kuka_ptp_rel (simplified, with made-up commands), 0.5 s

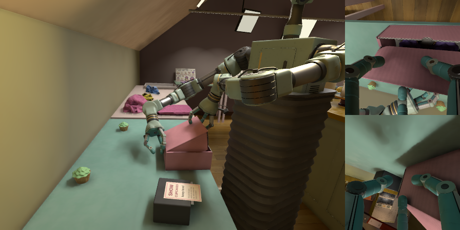R joints 46 36 -55 62 -90 75 -6, 563 -171 68, 9 78 -61, -97 21 12, 39, tips 0 -28 147, 24 12 147, -24 14 147. L joints 77 -3 -99 112 81 -88 63, 343 -178 163, 19 -35 -92, -8 93 -37, 71, tips 0 44 147, 37 -22 147, -38 -22 146. Torso joints 465. Base. Camera 867 525 480, -44 -84 -30, -89 45 4

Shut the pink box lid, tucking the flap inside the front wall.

R: PTP_REL {A1 -0.02, A2 0.03, A3 0.01, A4 0.07, A5 0.00, A6 -0.02, A7 0.03}
R: GRIP(41.3)
R: SET_index({index_x 0.1, index_y 1.0, index_z -0.3})
L: PTP_REL {A1 -3.81, A2 0.60, A3 -3.55, A4 3.12, A5 -10.28, A6 -1.91, A7 3.92}
L: GRIP(70.1)
